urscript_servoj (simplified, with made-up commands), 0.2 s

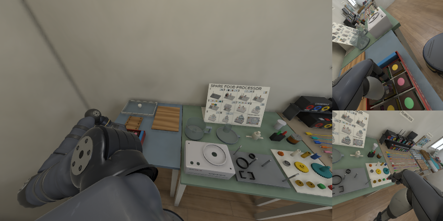R joints 82 41 -59 113 -121 100 -120, 542 -154 352, 0 0 -100, 100 0 0, 96, tips 15 -12 123, 21 106 124, 4 106 125, -13 107 122, -28 104 102. L joints -51 23 69 102 92 -92 -86, 107 542 68, 0 0 -100, -78 63 0, 0, tips 14 -41 123, 18 -52 125, 6 -43 69, -10 -41 61, -21 -40 55. Torso joints 760. Base. Head 54 41. Camera 100 69 660, 44 61 -66, 81 -59 0
right: servoj([1.4242, 0.7143, -1.0381, 1.9754, -2.1174, 1.7420, -2.0888])
right: rq_move(0)
right: set_thumb([0.015, -0.012, 0.123])
right: set_index([0.021, 0.106, 0.124])
right: set_middle([0.004, 0.106, 0.125])
right: set_ring([-0.013, 0.107, 0.122])
right: set_little([-0.028, 0.104, 0.102])
left: servoj([-0.8910, 0.4093, 1.2091, 1.7844, 1.6041, -1.6141, -1.4989])
left: rq_move(255)
left: set_thumb([0.014, -0.041, 0.123])
left: set_index([0.018, -0.052, 0.125])
left: set_middle([0.006, -0.043, 0.069])
left: set_ring([-0.010, -0.041, 0.061])
left: set_little([-0.021, -0.040, 0.055])
set_torso([0.760])
set_base([0.000, 0.000, 0.0000])
set_head([0.9457, 0.7222])

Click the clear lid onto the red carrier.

right: servoj([1.4244, 0.7129, -1.0387, 1.9743, -2.1180, 1.7422, -2.0886])
left: servoj([-0.8893, 0.3911, 1.2603, 1.8059, 1.5954, -1.5752, -1.3683])
left: rq_move(253)
left: set_thumb([0.015, -0.044, 0.122])
left: set_index([0.018, -0.049, 0.125])
left: set_little([-0.021, -0.040, 0.056])
set_base([0.000, 0.000, -0.0004])
set_head([0.9446, 0.7222])
